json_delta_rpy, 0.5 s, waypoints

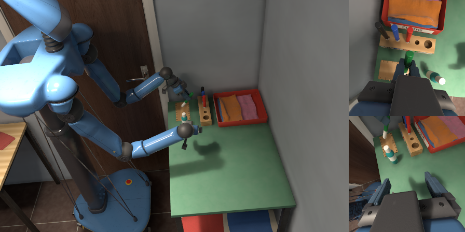R 580 -9 928, 13 70 -71, 98 -19 0, 94. L 580 270 921, 50 -1 -87, -3 -100 0, 17. Base. Camera 582 -1230 2217, -5 72 -69, 99 -4 -11

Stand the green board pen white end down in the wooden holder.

{"right": {"position": {"x": 0.1, "y": 0.0, "z": 0.0}}, "left": {"position": {"x": 29.2, "y": -30.4, "z": 11.0}, "rotation": {"roll": -1.0, "pitch": -22.8, "yaw": -1.3}, "grip": 0.13}, "base": {"forward": 0.1, "left": 0.1, "turn_left": 0.0}}
